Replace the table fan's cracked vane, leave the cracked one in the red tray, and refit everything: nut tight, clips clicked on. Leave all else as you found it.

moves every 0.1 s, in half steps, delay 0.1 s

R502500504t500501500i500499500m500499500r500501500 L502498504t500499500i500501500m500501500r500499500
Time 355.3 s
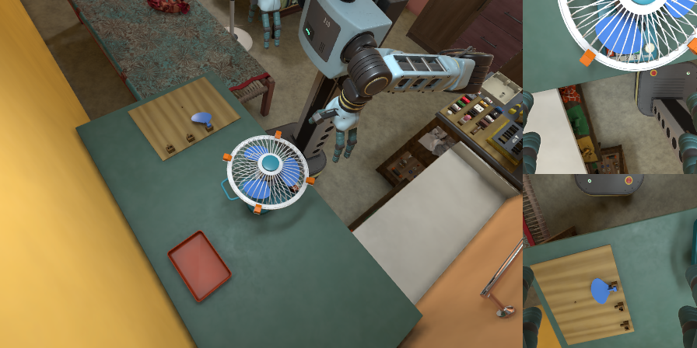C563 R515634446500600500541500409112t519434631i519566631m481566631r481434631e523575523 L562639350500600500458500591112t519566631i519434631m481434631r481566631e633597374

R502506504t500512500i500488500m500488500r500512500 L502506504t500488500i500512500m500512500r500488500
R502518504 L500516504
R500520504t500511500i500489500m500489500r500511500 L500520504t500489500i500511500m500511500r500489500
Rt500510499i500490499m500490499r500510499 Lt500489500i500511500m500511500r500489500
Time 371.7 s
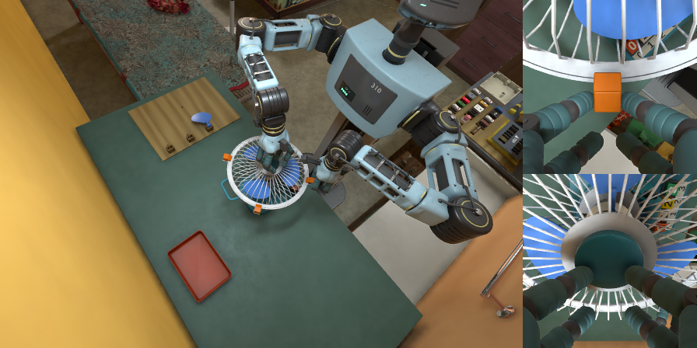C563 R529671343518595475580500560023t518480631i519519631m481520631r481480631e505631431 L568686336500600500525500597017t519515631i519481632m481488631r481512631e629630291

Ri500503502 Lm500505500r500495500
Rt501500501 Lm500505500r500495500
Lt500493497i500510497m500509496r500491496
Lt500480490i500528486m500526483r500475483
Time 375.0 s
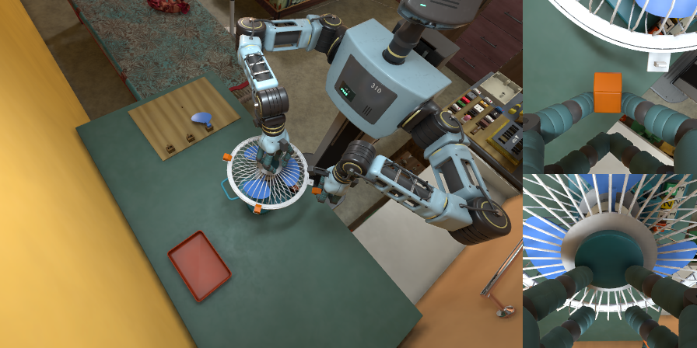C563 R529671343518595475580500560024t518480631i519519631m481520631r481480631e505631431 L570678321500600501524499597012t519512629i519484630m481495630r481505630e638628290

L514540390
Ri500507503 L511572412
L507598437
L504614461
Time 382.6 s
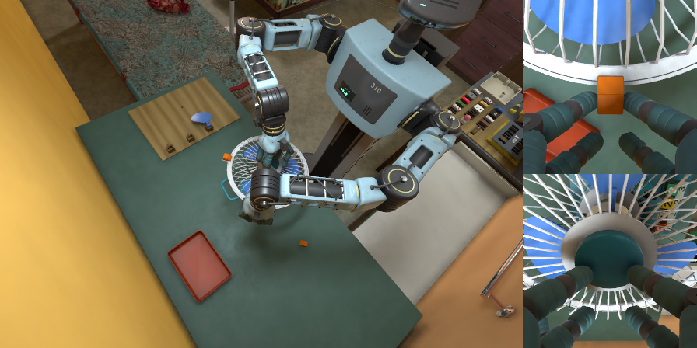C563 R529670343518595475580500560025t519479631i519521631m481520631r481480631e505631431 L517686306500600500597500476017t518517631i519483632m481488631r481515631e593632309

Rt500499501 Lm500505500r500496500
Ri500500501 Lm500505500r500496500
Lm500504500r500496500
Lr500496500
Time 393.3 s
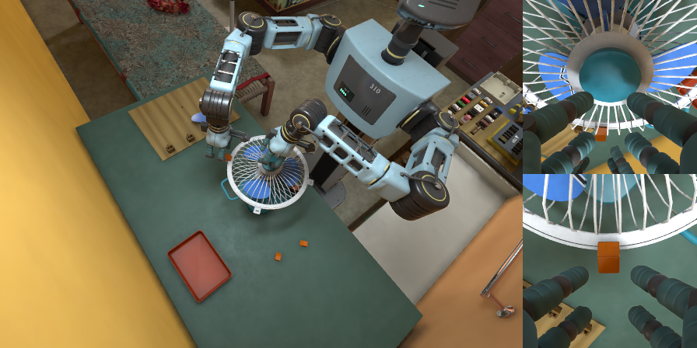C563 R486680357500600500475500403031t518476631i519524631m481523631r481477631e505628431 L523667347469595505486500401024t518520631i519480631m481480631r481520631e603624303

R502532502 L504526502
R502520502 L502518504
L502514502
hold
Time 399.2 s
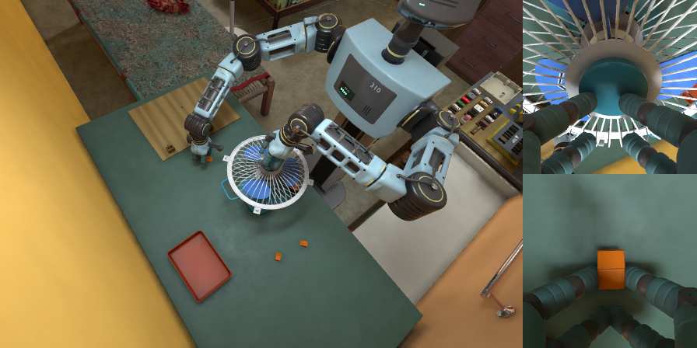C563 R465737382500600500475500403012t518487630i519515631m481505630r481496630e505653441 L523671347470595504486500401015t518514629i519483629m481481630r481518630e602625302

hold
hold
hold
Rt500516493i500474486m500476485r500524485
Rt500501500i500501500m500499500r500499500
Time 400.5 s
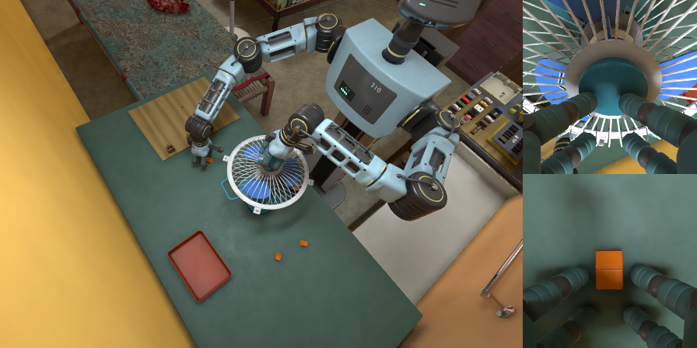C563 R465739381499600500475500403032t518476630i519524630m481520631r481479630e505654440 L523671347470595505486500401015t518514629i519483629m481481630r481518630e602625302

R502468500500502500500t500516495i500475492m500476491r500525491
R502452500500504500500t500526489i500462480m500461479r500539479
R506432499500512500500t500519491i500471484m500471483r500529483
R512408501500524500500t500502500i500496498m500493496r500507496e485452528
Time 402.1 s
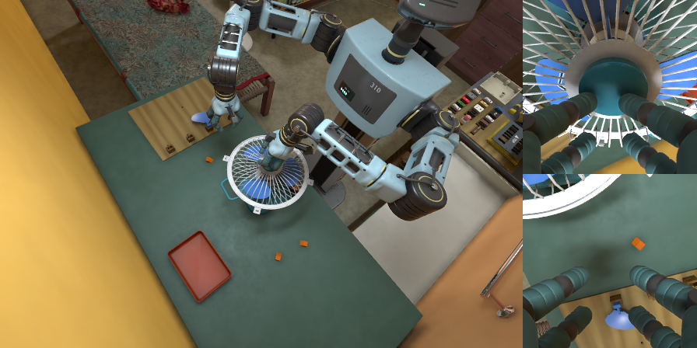C563 R491677384499600500407499464029t518477631i519523631m481523631r481477631e502627458 L523671347470595505486500401015t518514629i519483629m481481630r481518630e602625302

R640496507502554498500e503486506
R642500507502554498500e501488494
R640500507500552496500e501488488
R636500507500550496500e501486476
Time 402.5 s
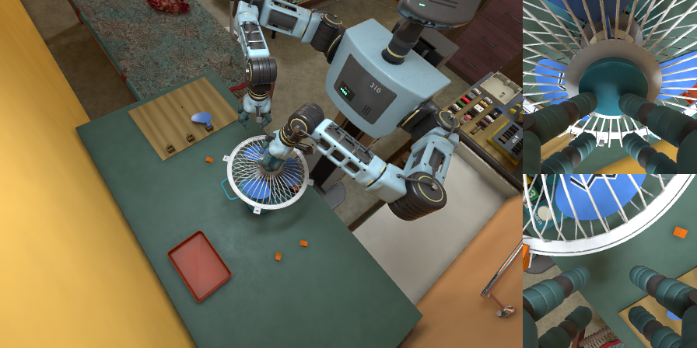C563 R515676385499600500400499497029t518477631i519523631m481523631r481477631e503624460 L523671347470595505486500401015t518514629i519483629m481481630r481518630e602626302

R619500507500544496500
R595502506502536498500
R563500503502524498500
R534500500
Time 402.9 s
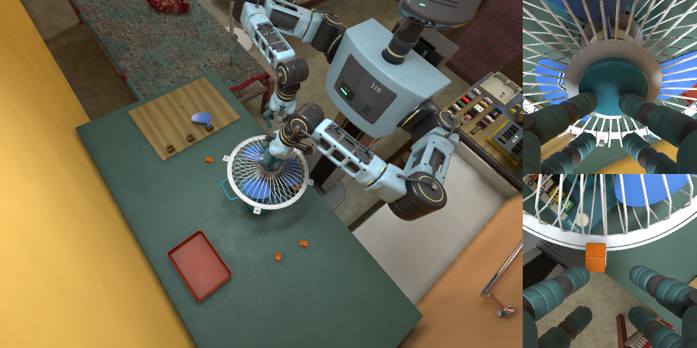C563 R535676387499600500402499522029t518477631i519523631m481523631r481477631e503622456 L523671347470595505486500401015t518514629i519483629m481481630r481518630e602626302

hold
R504500500500502498500
hold
hold
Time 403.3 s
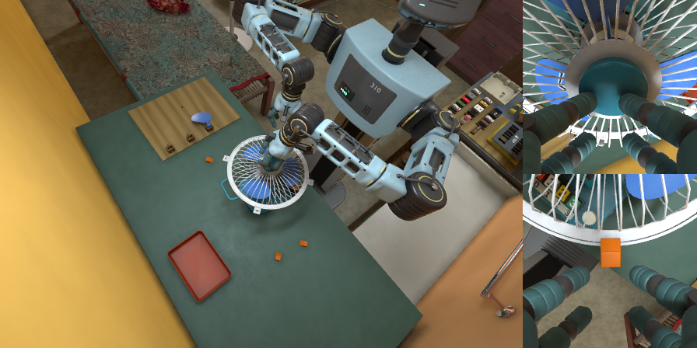C563 R537676387500600500403500525029t518477631i519523631m481523631r481477631e503621455 L523671347470595505486500401015t518514629i519483629m481481630r481518630e602626302

R502514498
R500528498
R500538498
R500540498
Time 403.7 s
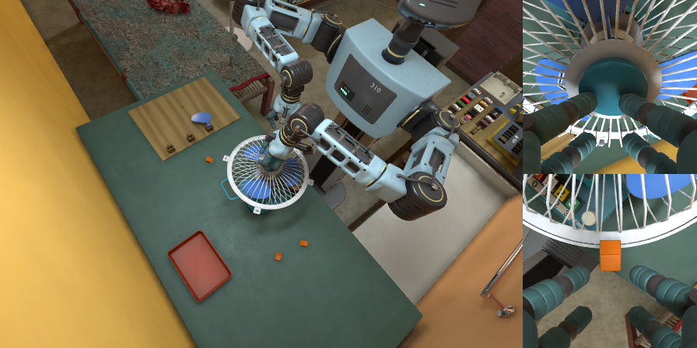C563 R537679387500600500403500525029t518477631i519523631m481523631r481477631e503622455 L523671347470595505486500401015t518514629i519483629m481481630r481518630e602626302

R502538498
R502532500
R502520500
R502510500
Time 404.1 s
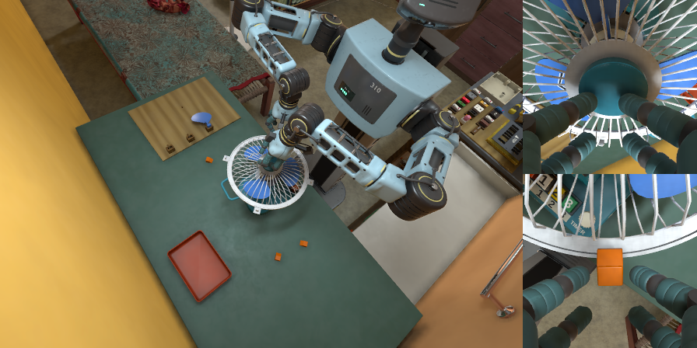C563 R537685387500600500403500525029t518477631i519523631m481523631r481477631e502625454 L523671347470595505486500401015t518514629i519483629m481481630r481518630e602626302

hold
Rt500505500i500495500m500496500r500505500
hold
Rt500505500i500495500m500495500r500505500
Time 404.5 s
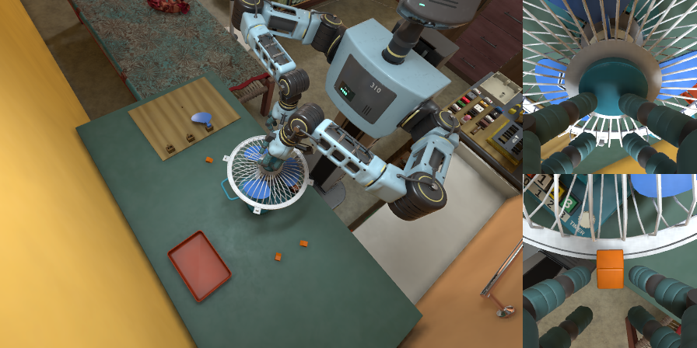C563 R537686387500600500403500525025t518480631i519521631m481522631r481479631e502626454 L523671347470595505486500401015t518514629i519483629m481481630r481518630e602626302

Rt500505500i500495500m500496500r500505500
Rt500505500i500495500m500496500r500505500
Rt500505500i500495500m500496500r500505500
Rt500499500i500501500m500496500r500505500
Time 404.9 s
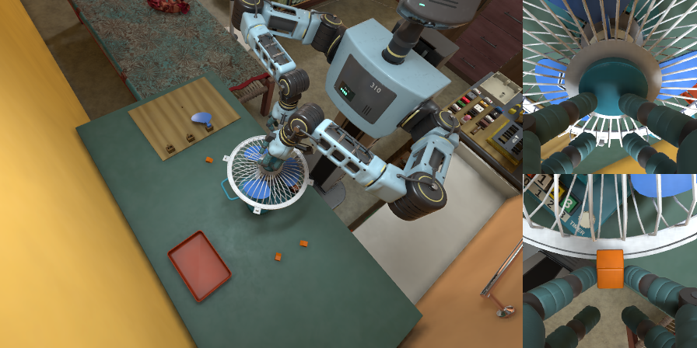C563 R537686387500600500403500525016t518484631i519517631m481517631r481485631e502626454 L523671347470595505486500401015t518514629i519483629m481481630r481518630e602626302

Rm500496501r500505500
Ri500500499m500496500r500505500
Rm500495500r500505500
Rm500494500r500505500
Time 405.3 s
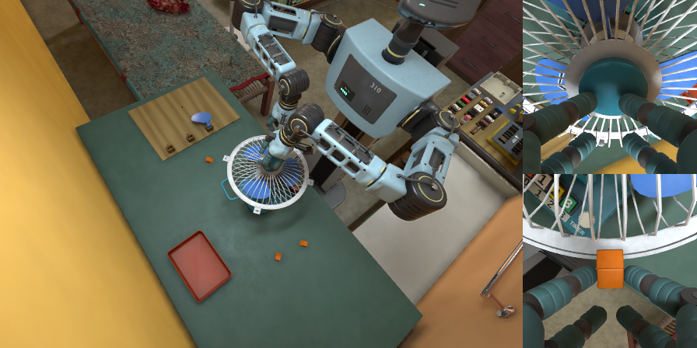C563 R537686387500600500403500525018t518483631i519518631m481512631r481490631e502626454 L523671347470595505486500401015t518514629i519483629m481481630r481518630e602626302

Rt500501500r500505500
Rm500495500
Rt500507498i500491497m500491496r500509496
Rt500519491i500472486m500474483r500526483
Rt500529483i500459472m500462468r500539467
Rt500531481i500456467m500460463r500541462
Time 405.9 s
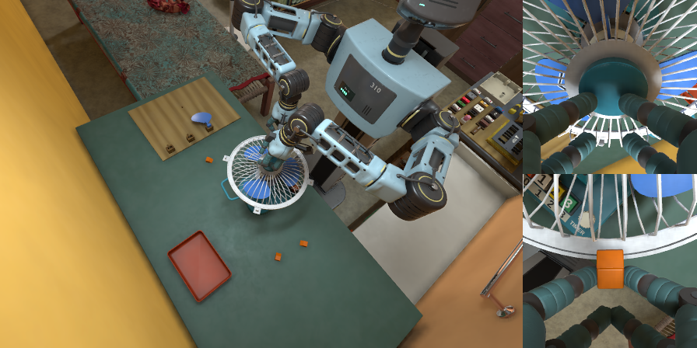C563 R537686387500600500403500525013t518486630i519515630m481505630r481496631e502626454 L523671347470595505486500401015t518514629i519483629m481481630r481518630e602626302

R500492498t500530481m500460463
R500486498m500460464r500540462
R500482498i500457467
R502484498t500529482
R502484498
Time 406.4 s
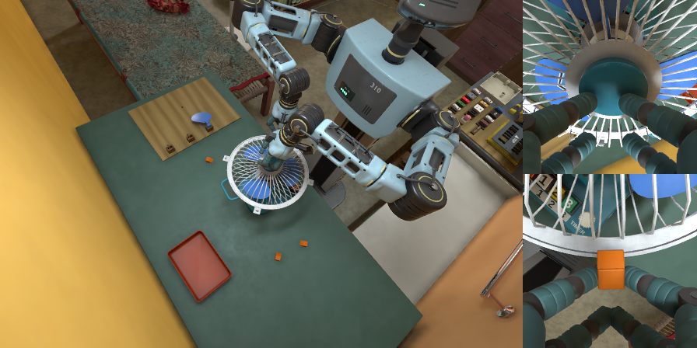C563 R537684387500600500403500525012t518487630i519515630m481505630r481496630e502625454 L523671347470595504486500401015t518514629i519483629m481481630r481518630e602626302

R502484498
R502488500
hold
hold
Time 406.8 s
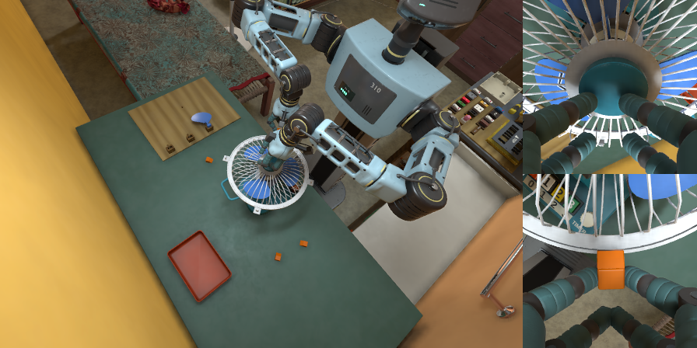C563 R537681387500600500403500525012t518487630i519515630m481505630r481496630e502624455 L523671347470595504486500401015t518514629i519483629m481481630r481518630e602626302

hold
R495488507 L502504498
R486476520 L502498498t501505502r500501500
R467472546e507492568 L504490498500500496500t501507503i500496502m500498501r500503501
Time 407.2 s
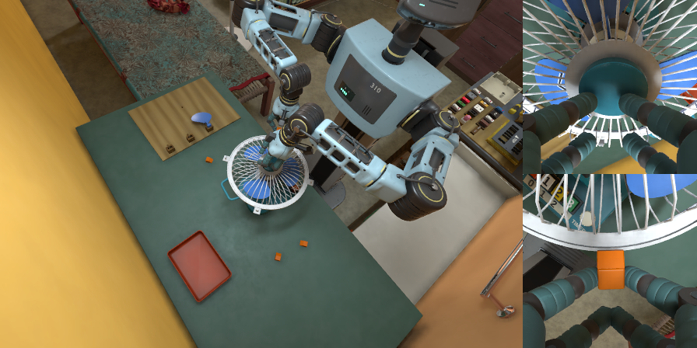C563 R536680388500600500403500525012t518487630i519515630m481505630r481496630e502624455 L523671347470595505486500401015t518514629i519483629m481481630r481518630e602626302

R448480572 L506484499499500492500t500510502i500493502m500494501r500506501
R434494594 L508484501496500484500t500510501i500492501m500492501r500508501
R431512602 L510488501495500476500t500507500i500493500m500493500r500507500
R440546591 L514494500495500470500
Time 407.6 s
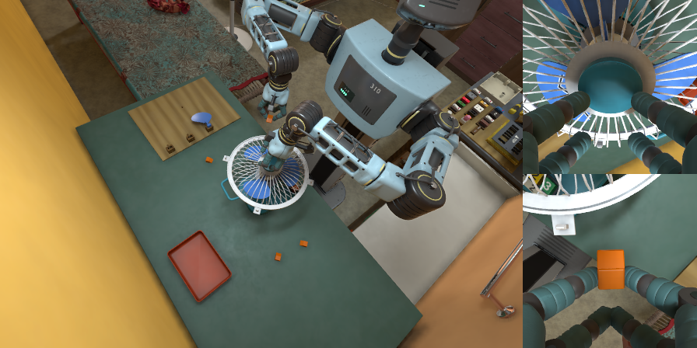C563 R527677400501600500403501525012t518487630i519515630m481505630r481496630e504625471 L524669347476597504486500401033t518525631i519476631m481476631r481524631e601624303

R452580572 L514496498495500468500
R469608548 L514498496495500470500i500499500
R481624530i500456466 L513502495495500474500
R488630519 L510512497496500482500
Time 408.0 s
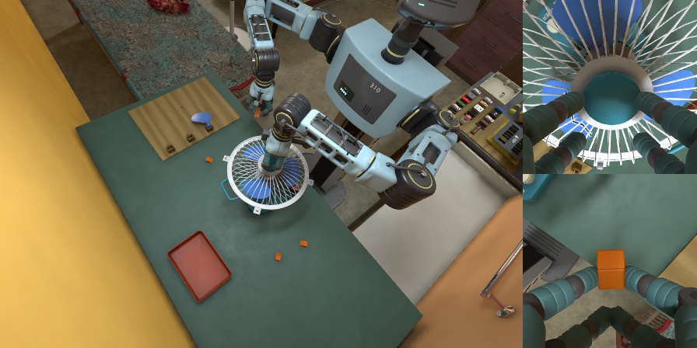C563 R518692412501600500403501526012t518487630i519515630m481505630r481496630e510632487 L526668347494600501486500401038t519527631i519473631m481473631r481527631e596622308

R492632517500498502500e500530500 L506522499
R492632517 L504526500
R494630517 L504526500
R494620515 L504518500
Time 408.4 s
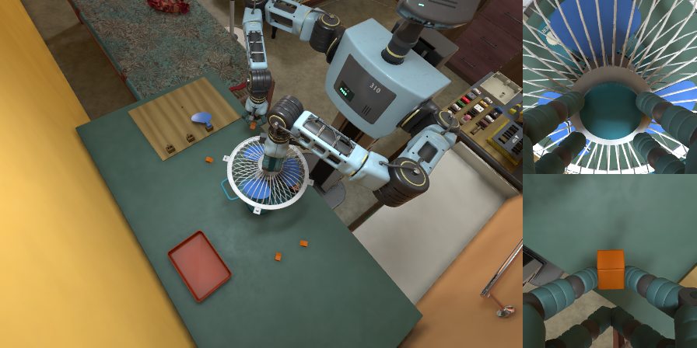C563 R516715415501600501403501525012t518487630i519515630m481505630r481496630e511638488 L527672346500600500486500401038t519527631i519473631m481472631r481527631e593623310

R495606511
R499584508
R501566506
R500550502
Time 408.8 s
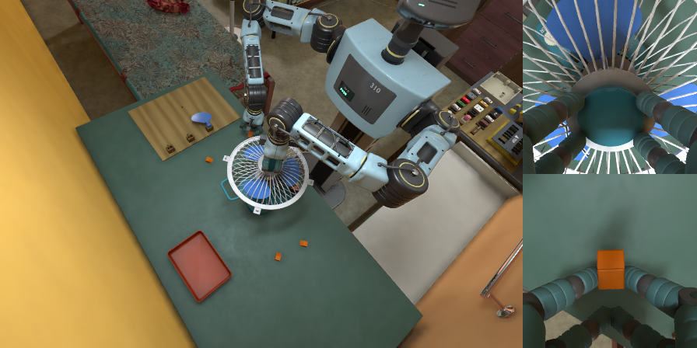C563 R514733417501600501403500525012t518487630i519515630m481505630r481496630e510644485 L527674346500600499486500401038t519527631i519473631m481472631r481527631e593624310

R502542500
R504526500
R502512500
hold
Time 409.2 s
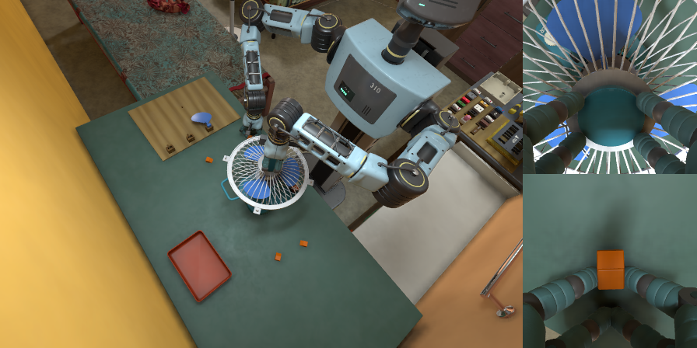C563 R514739417500600500403500525012t518487630i519515630m481505630r481496630e509646483 L527674346500600499486499401038t519528631i519473631m481472631r481528631e593624310

hold
Li500505500m500505500
hold
Lm500505500
Lt500496499i500503499m500504499r500495499
Lt500493498i500507498m500507498r500490498
hold
Li500507498m500508498
Lt500496500i500507499m500508498r500493499
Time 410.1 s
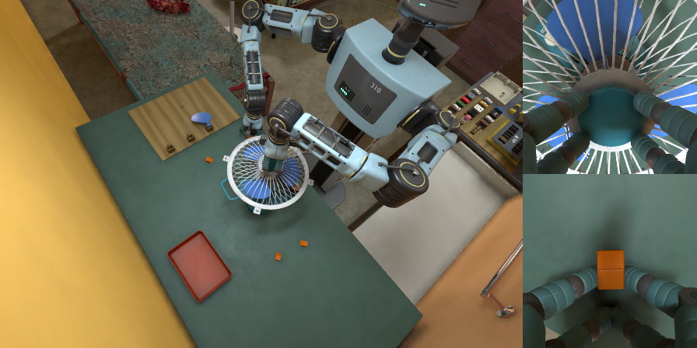C563 R514739417500600500403500525012t518487630i519515630m481505630r481496630e509646483 L527673346500600500486500401031t519524630i519477630m481476631r481524630e593624310

Lt500496500i500507499m500508498r500493499
Lt500495499i500508498m500508498r500492498
Rt500523487i500465478m500467475r500533474 L502500498i500509498m500509498r500490498
Rt500508497i500487495m500487494r500513494 L502486498t500494498i500510497m500510497r500489497
Rt500499500i500501500m500501500r500499500 L502468498t500493498i500512496m500512496r500488496
Rt500497500i500504500m500503500r500497500 L503446494t500492498i500513496m500513496r500486496e504472504
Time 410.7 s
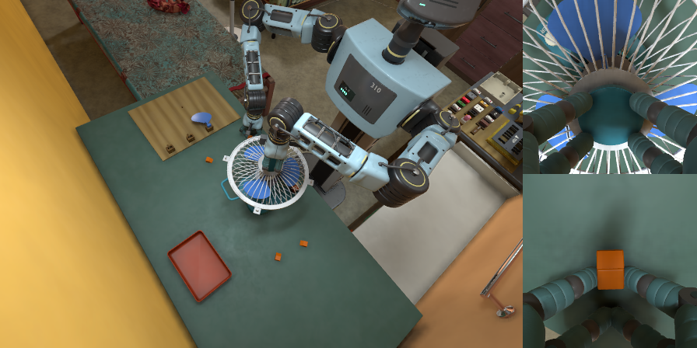C563 R514739417500600500403500525013t518486630i519515630m481506630r481496630e509646483 L527673346500600500486500401027t519522630i519479630m481479630r481523630e593624310

Rt500496500i500505500m500505500r500495500 L509434489t500491498i500514495m500514495r500485495e506466503
Rt500493500i500508500m500512500r500486500e495496494 L517434472i500516495m500516495r500484495e519470492
Rt500491501i500510501m500513501r500484501 L527440455t500490497i500517494m500517494r500483494e530478481
Rt500490502i500510502m500514502r500483502 L538456427e550488462
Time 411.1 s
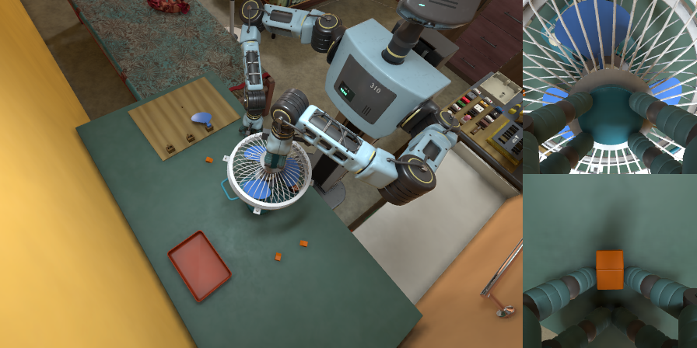C563 R514739417500600500403500525019t518483629i519518629m481509629r481493629e509646483 L528663344500600500486500401027t519522630i519479630m481479630r481523630e595619310

R504502502t500491502i500509502m500512502r500485502 L550474404e565498451
R502492502t500498502i500502502m500508502r500491502 L556488389e573504448
R502478502t500505499i500492498m500493498r500508498 L560496383
R502462500t500517494i500475491m500475490r500526490 L562498383
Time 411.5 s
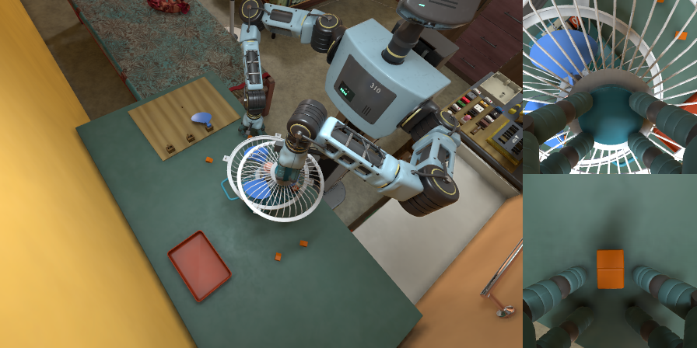C563 R514739417500600500403500525034t518475631i519525631m481522631r481477631e509645483 L536658329500600500486500401027t519522630i519479631m481479630r481523630e605618302

R504448498500502500500t500521492i500469487m500468485r500533485 L564498384
R505428493500508500500t500510496i500483493m500484492r500517492 L564498384
R505406489500512500500t500492503i500508504m500508503r500493503 L562498383e570512474
R504386485500516500500t500483505i500522507m500520505r500481505 L562500383e566506481
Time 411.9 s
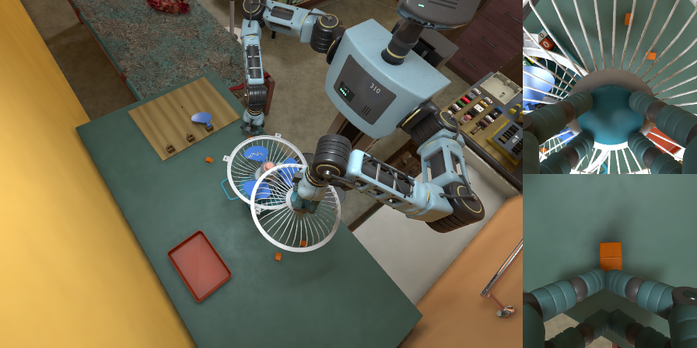C563 R515730416500600500404500526000t518491626i519503624m481505626r481494626e510643486 L546657309500600500486500401027t519522630i519479631m481479630r481523630e619621295

R504376483500518500500i500522506m500520505r500480505 L562502383
R504372483502520500500 L560514387
R504370483502522500500i500508501 L556530391
R506370483502522500500i500503501 L550558404
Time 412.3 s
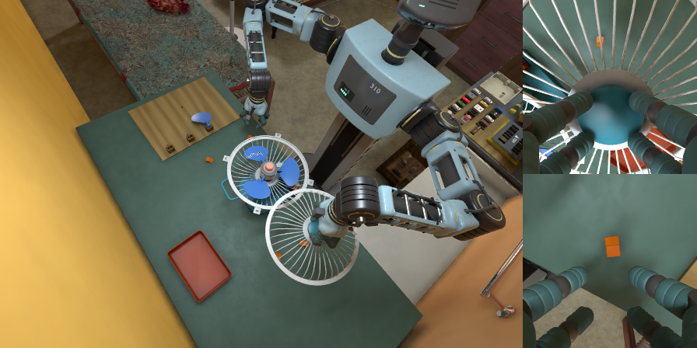C563 R515709414500600500407500536032t518475631i519523630m481523630r481477631e511638489 L557658288500600500486500401027t519522630i519479631m481479630r481523630e631623292

R506372479500522500500e492456481 L543582419
R509376469500522500500e482454466 L537600434e532534495
R509382455500524498500 L532610440e526536495
R514398430502526498500 L530614444e522530498
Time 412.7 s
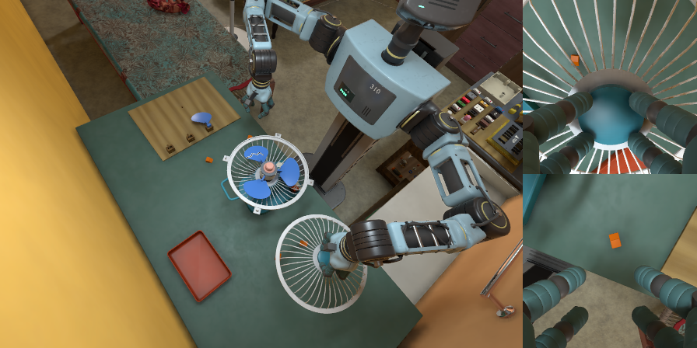C563 R516687410499600500413500548035t518474631i519526631m481526631r481474631e510631486 L565671273500600500486500401027t519522630i519479631m481479630r481523630e638629290

R518420407502526498500 L528616447
R524448389500524500500 L528616447
R527472378500524500500 L528614447
R526488374500522500500e487472365 L531614448
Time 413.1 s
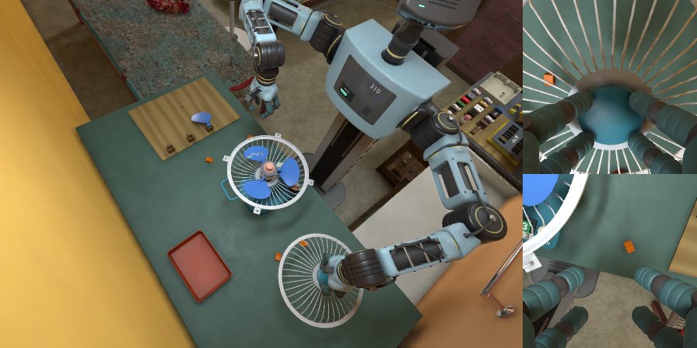C563 R519672395500600501421500561036t518474631i519526631m481526631r481474631e504624470 L570691263500600500486500401027t519522630i519479631m481479630r481523630e642635290

R526496374498522500500e499476365 L529612451
R526500374498522500500e510482368 L525604457
R526500374496522500500e518490373 L520590466
R525500379496520500500e527494378 L514572478
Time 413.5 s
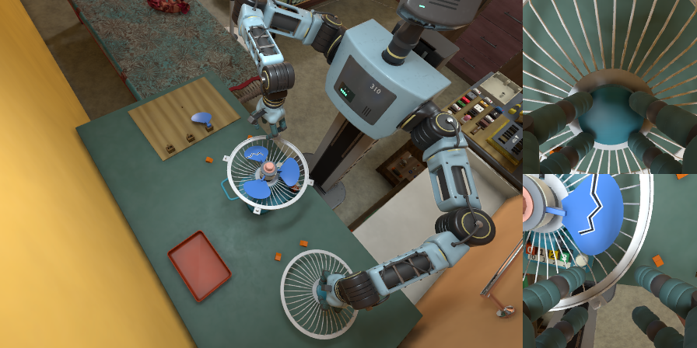C563 R523670373500600502430499571036t518474631i519526631m481526631r481474631e504619446 L575711253500600501486501401027t519522630i519479631m481479630r481523630e641641290

R524500387496518500500 L507558489
R518500409498516500500 L504546498
R515500434498512500500 L500538502
R508500463 L500522502
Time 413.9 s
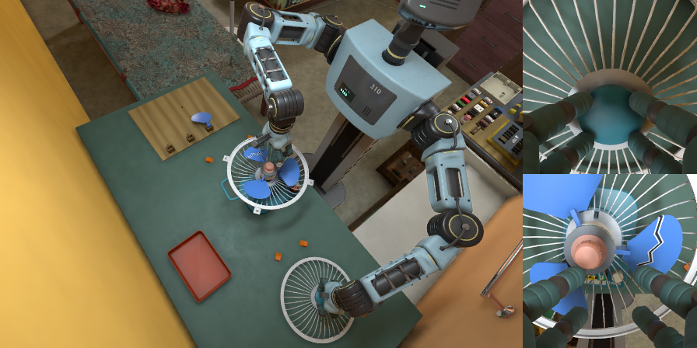C563 R528670352501600502439499579035t518474631i519526631m481526631r481474631e509618426 L577723250500600500486500401026t519522630i519479631m481479630r481523630e638645290

hold
L500504504
hold
hold
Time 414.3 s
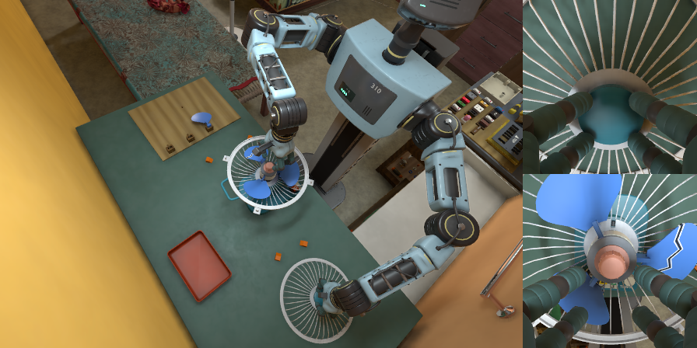C563 R529670347501600501441500581035t518474631i519526631m481526631r481474631e511619422 L577726250500600500486500401026t519522630i519479631m481479630r481523630e637646291

hold
hold
R498500504
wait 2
R500498504
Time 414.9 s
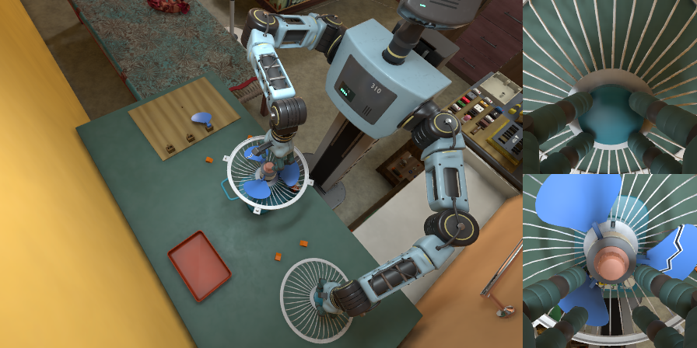C563 R528670347501600501441500581035t518474631i519526631m481526631r481474631e511619422 L577726250500600500486500401026t519522630i519479631m481479630r481523630e637646291

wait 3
R505512506
R507524509498502502500
R509534511
R509538511
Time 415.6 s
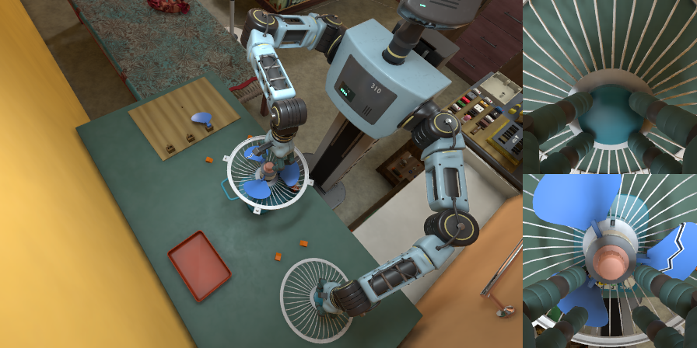C563 R529672348500600500441500581035t518474631i519526631m481526631r481474631e511619422 L577726250500600500486500401026t519522630i519479631m481479630r481523630e637646291

R507536507
R505530506
R502526504
R500522504t500504500i500495500m500496500r500505500
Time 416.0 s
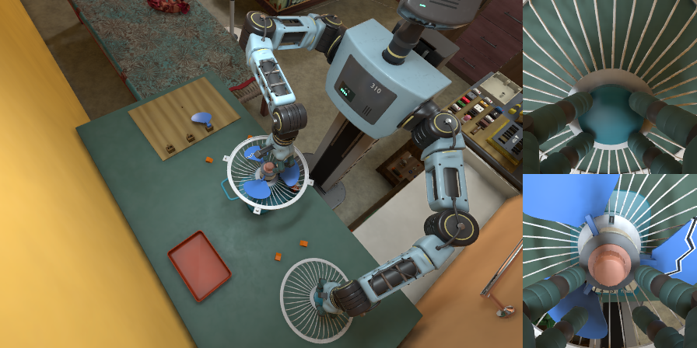C563 R530678349500600500442500581035t518474631i519526631m481526631r481474631e510622423 L577726250500600500486500401026t519522630i519479631m481479630r481523630e637646291

R500514502
Rt500504500i500495500m500496500
R500502502t500504500i500495500m500496500r500505500
Rt500504500i500495500m500496500r500504500
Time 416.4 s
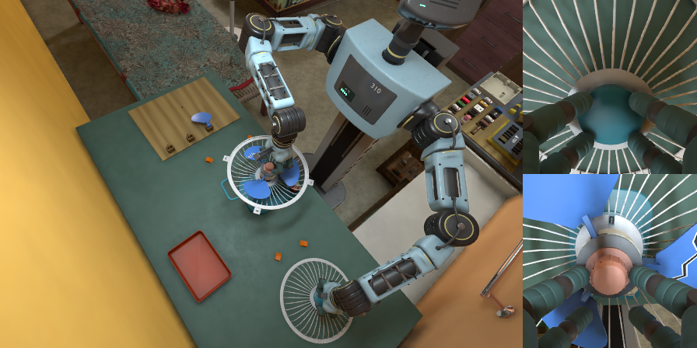C563 R530681349500600500442500581028t518478631i519522631m481523631r481478631e509623423 L577726250500600500486500401026t519522630i519479631m481479630r481523630e637646291

Rt500504500i500495500m500496500r500504500
Rt500499500i500500499m500496500r500504500
Ri500500499m500496500r500504500
Rm500496500r500504500
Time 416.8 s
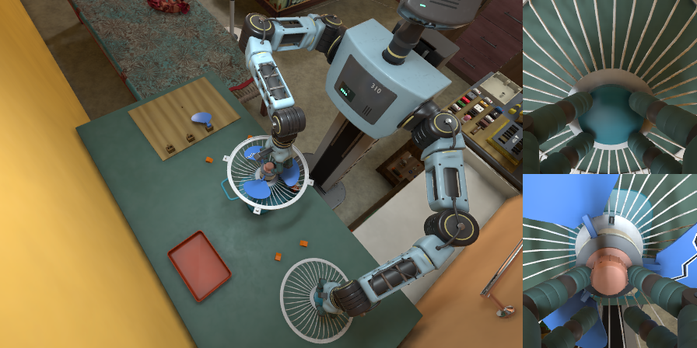C563 R530681349500600500442500581024t518480631i519520632m481518631r481482631e509623423 L577726250500600500486500401026t519522630i519479631m481479630r481523630e637646291

Rm500496500r500504500
Rm500496500r500504500
Ri500501500m500496500r500504500
Rm500501500r500504500
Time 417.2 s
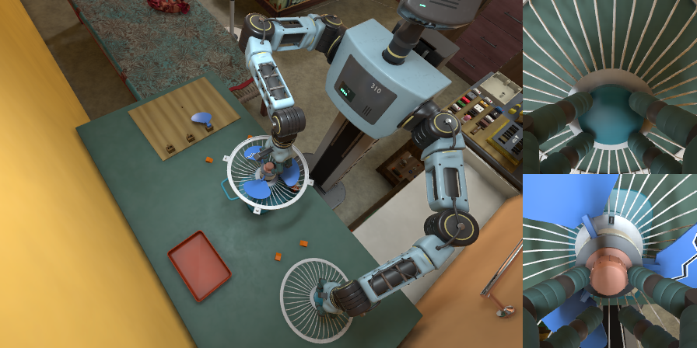C563 R530681349500600500442500581026t518479631i519520631m481514631r481487631e509623423 L577726250500600500486500401026t519522630i519479631m481479630r481523630e637646291

Rr500504500
Rr500504500
Rt500506498i500492498m500491497r500507497
Rt500519493i500472488m500473486r500524485
